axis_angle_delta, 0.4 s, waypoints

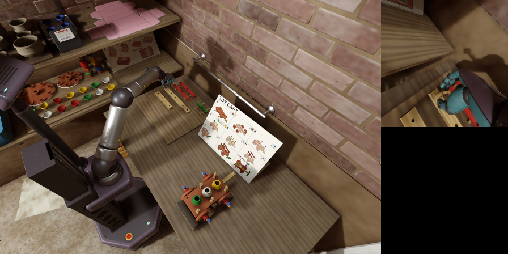R 666 385 864, 0 0 -100, 90 43 0, 27, tips 15 26 124, 23 67 125, 6 68 125, -10 40 66, -22 39 59. Base. Camera 169 -610 1865, 34 48 -81, 81 -58 -1

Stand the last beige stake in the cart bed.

position: 0.0 -0.2 0.0; thumb: 0.0 0.1 0.0; index: 0.0 0.0 0.0; middle: 0.0 0.1 0.0; ring: 0.0 0.0 0.0; little: 0.0 0.0 0.0
base: 0.0 -0.1 0.0
